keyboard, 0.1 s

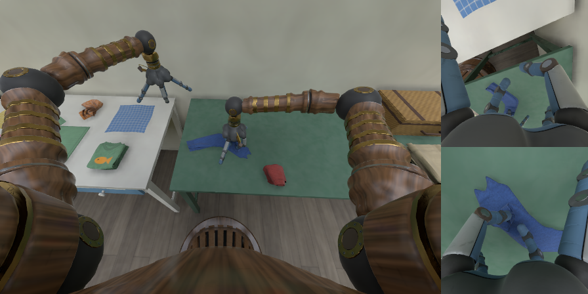R 80 714 488, 7 100 -4, -84 8 54, 26, tips 0 -23 179, 144 0 160, 0 23 179, -144 0 160. L -318 557 719, 0 100 0, -34 0 94, 36, tips 0 28 179, 146 0 157, 0 -28 179, -146 0 157. Base. Head 0 56. Camera 1546, 0 83 55, 100 0 0

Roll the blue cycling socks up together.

R> a1 w1 x2 thumb 0 -2 1 index 1 0 -1 middle 0 3 1 ring -1 0 -1 L> d1
